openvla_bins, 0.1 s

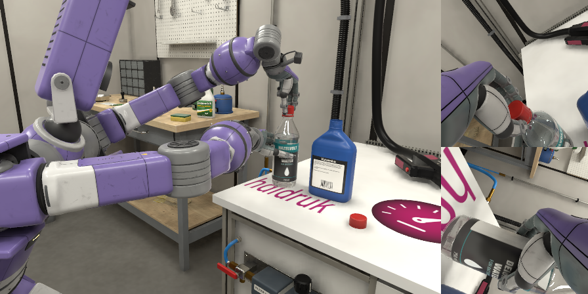R 198 16 1031, 92 28 26, -19 -26 95, 64, tips 15 7 125, 21 86 125, 4 86 125, -13 85 122. L 201 -117 995, 7 93 37, -53 35 -77, 27, tips 15 -22 124, 24 -65 125, 6 -64 125, -10 -40 62. Camera 393, 0 -96 -26

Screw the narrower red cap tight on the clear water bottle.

128 128 128 128 128 128 130 128 128 128 128 128 128 128 128 128 128 128 128 128 128 128 128 165 138 32 128 126 128 128 130 127 128 130 127 128 128 127
